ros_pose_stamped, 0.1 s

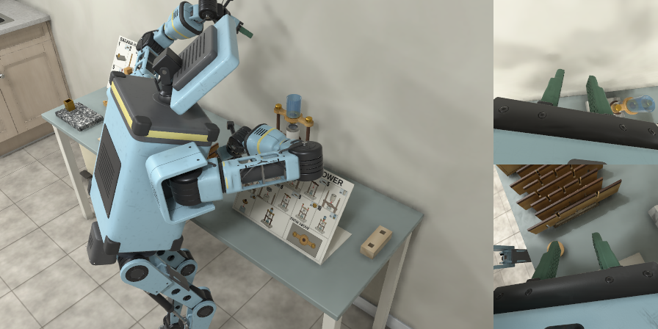R 291 99 185, -9 62 -78, 99 14 0, 50. L 532 409 522, 77 8 -63, 10 -99 0, 36. Base. Camera -181 -1178 1207, 32 72 -61, 91 -42 -3
right_pose: {position: {x: 0.2905, y: 0.0987, z: 0.1851}, orientation: {x: -0.620, y: -0.711, z: -0.217, w: 0.252}}
right_gripper: {position: 0.0505}
left_pose: {position: {x: 0.5323, y: 0.4092, z: 0.5220}, orientation: {x: -0.902, y: -0.047, z: -0.428, w: 0.021}}
left_gripper: {position: 0.0361}
base: {forward: 0.0000, left: 0.0000, turn_left: 0.000}

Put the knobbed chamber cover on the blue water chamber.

right_pose: {position: {x: 0.2594, y: 0.0801, z: 0.1480}, orientation: {x: -0.578, y: -0.743, z: -0.205, w: 0.269}}
left_pose: {position: {x: 0.5323, y: 0.4092, z: 0.5221}, orientation: {x: -0.902, y: -0.047, z: -0.428, w: 0.021}}
